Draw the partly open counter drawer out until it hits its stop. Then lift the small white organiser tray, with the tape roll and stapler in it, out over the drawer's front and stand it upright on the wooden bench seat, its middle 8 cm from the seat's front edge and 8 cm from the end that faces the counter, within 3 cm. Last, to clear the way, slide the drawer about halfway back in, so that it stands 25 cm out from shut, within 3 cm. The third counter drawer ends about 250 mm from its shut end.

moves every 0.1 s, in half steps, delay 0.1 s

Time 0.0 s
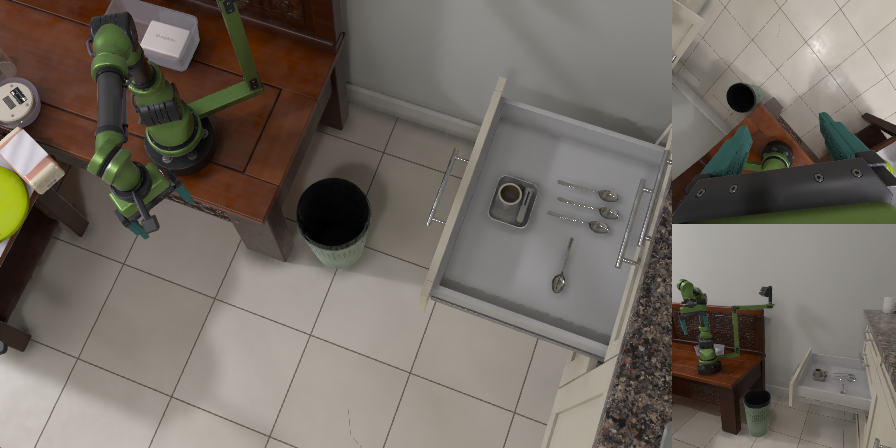C572 R402846368515599494421508439094e381812445

hold
R506504501498496499500
R515508502495492497500
R527516504491486495500
R537524508487480495500
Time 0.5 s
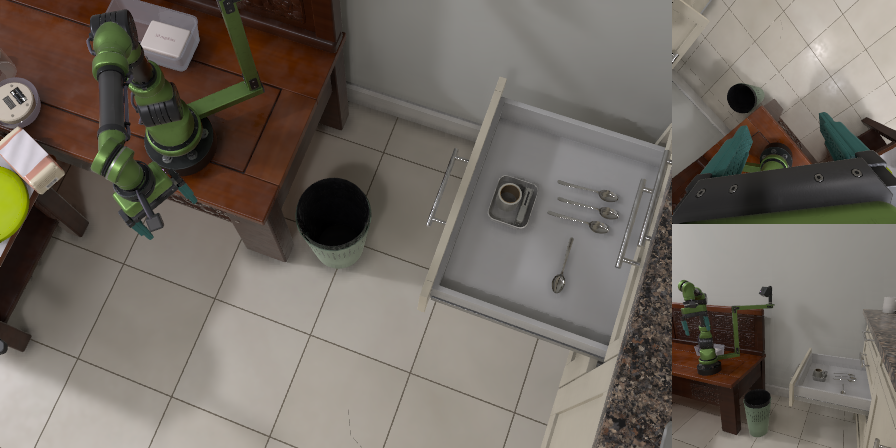C572 R404847368516598492424507435094e381812446

R547528511485474494500
R554530511484470491500
R555532509483470490500
R556532512483470490500
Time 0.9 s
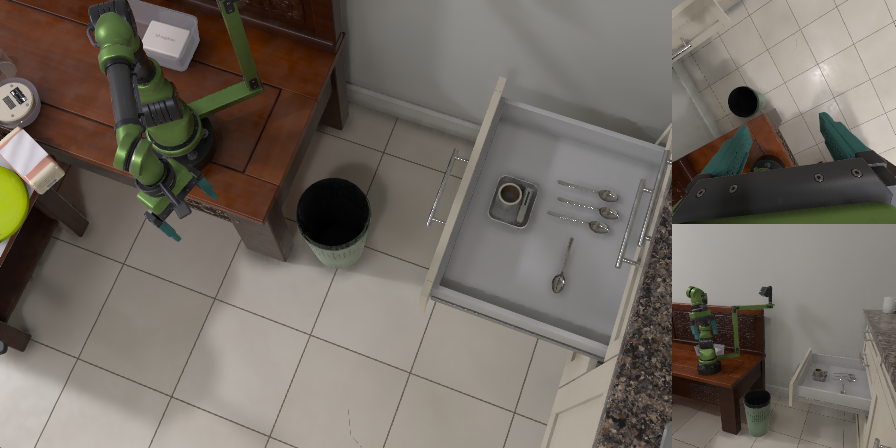C572 R415853370524596485439503421094e380812452

R556532512482470492500
R556532512482470492500
R556532512483470490500
R555532513483468490500
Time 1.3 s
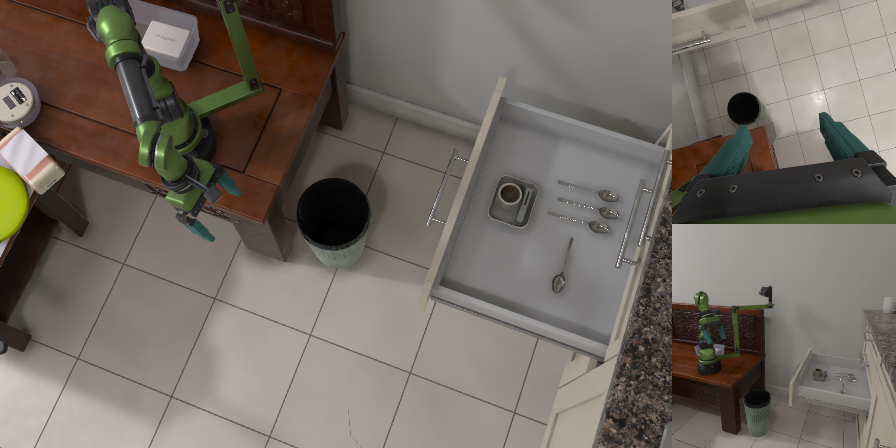C572 R427861373534592479458495409094e378812456

R555532513483468490500
R556532512483470490500
R556532512482470492500
R556532514483470493500
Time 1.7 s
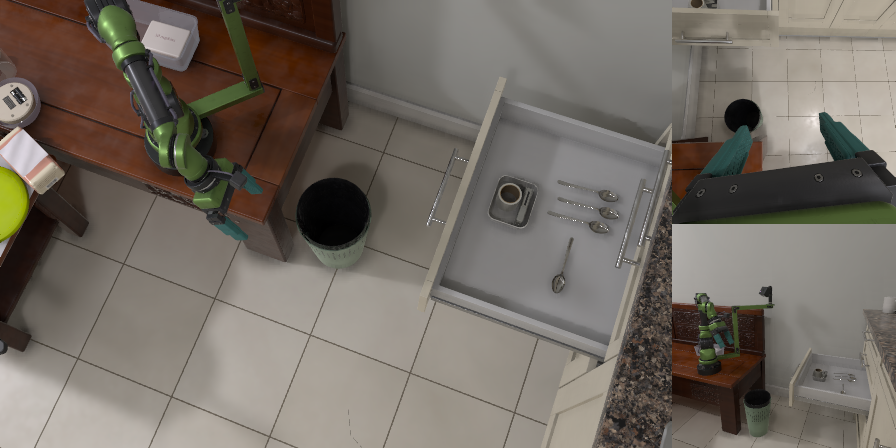C572 R439868375546586477480485403094e377812458

R556532514484470491500
R555532513483470490500
R555530513483470490500
R555530516483470490500
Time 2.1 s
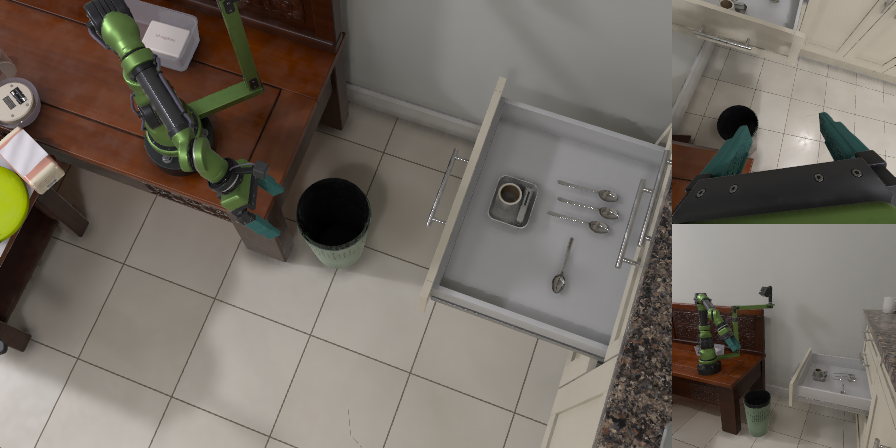C572 R451875378556580478501473404094e378812455

R555532516483470490500
R554532515483468490500
R555532513482468492500
R554532515482470492500
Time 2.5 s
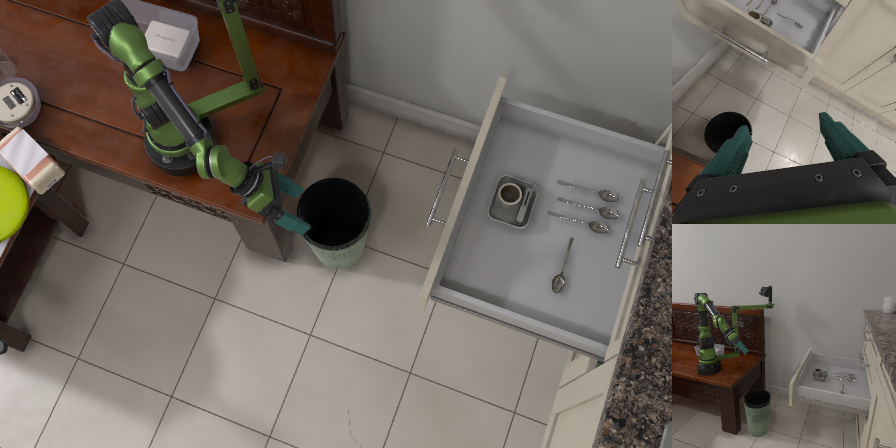C572 R463882382566573483521460411094e380812450

R555530516483470490500
R555530516483470490500
R553532517483468490500
R553532517483468490500
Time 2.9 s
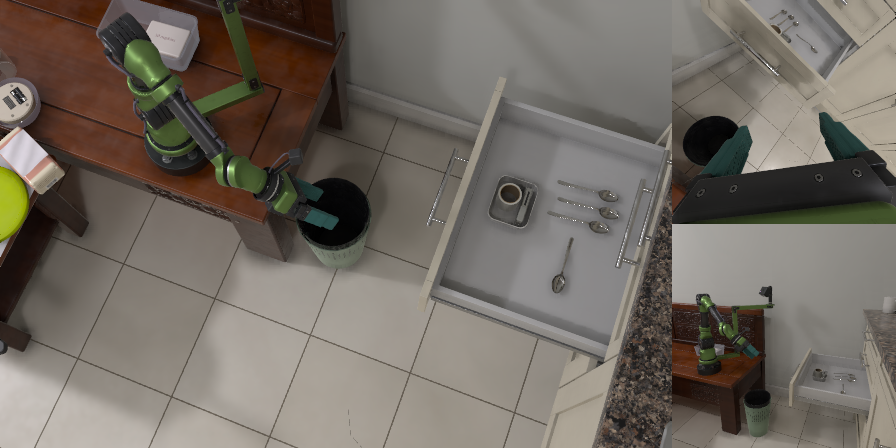C572 R475889385574566489536447423094e386812442

R555530516483470490500
R555530516482470492500
R554532518482468492500
R553532517483468490500
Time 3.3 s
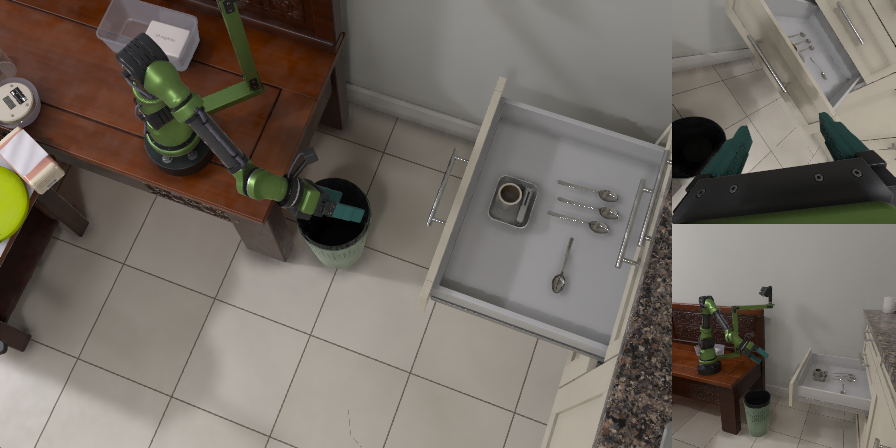C572 R487896389580560499548435441094e394815433

R553532517483470490500
R553532517483470490500
R548530517483470490500
R544528516483474493500
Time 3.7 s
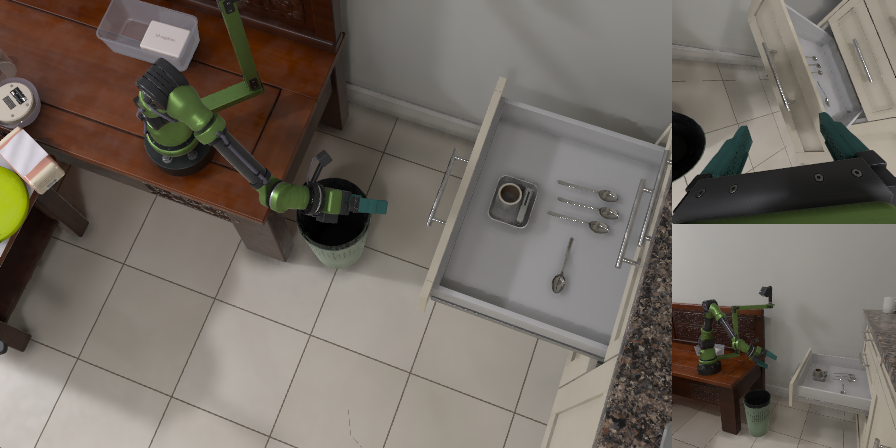C572 R499903392583555511555425462094e403820423

R534522513487480495500
R525516508491486495500
R514508504495492497500
R505504503498496499500
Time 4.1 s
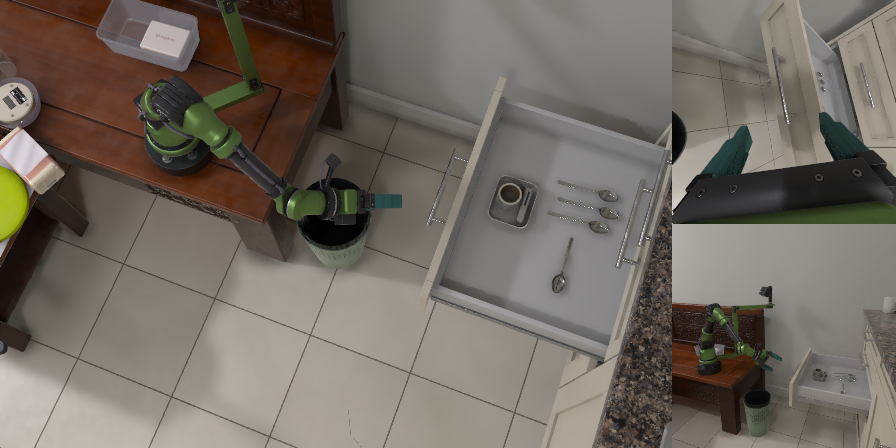C572 R506907395583553518556420476094e409825416

hold
hold
R501500498500500500460
R512508503500502500460
R525518508500502500460
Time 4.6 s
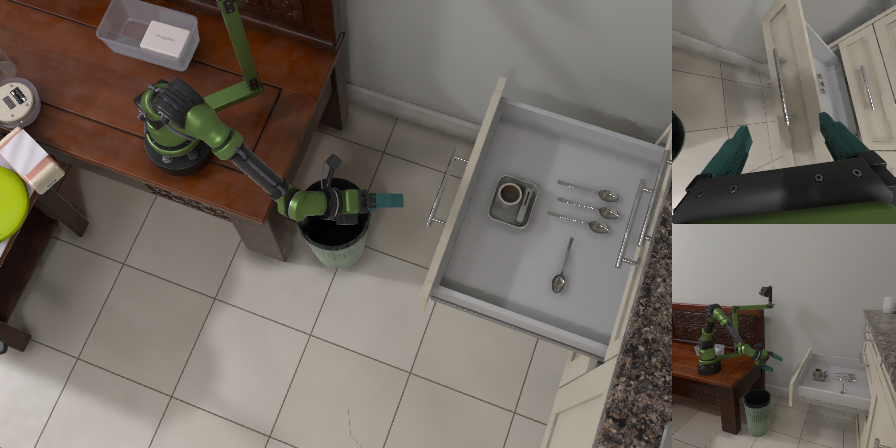C572 R506907395583553519556420478094e410825416

R543528514499500502460
R558536515499502502461
R568542519
R571544521499502502500
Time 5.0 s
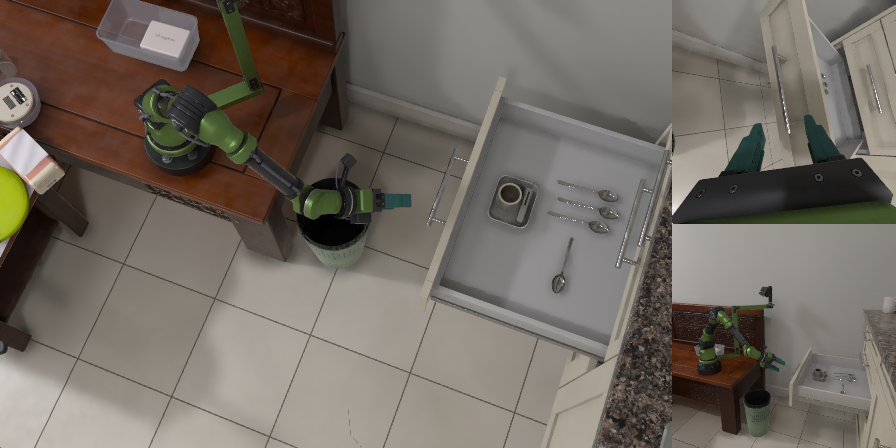C572 R515913397583553518556420477048e416830413

R565540519499502502500
R555536516499502502500
R547530511
R541526510500502500500
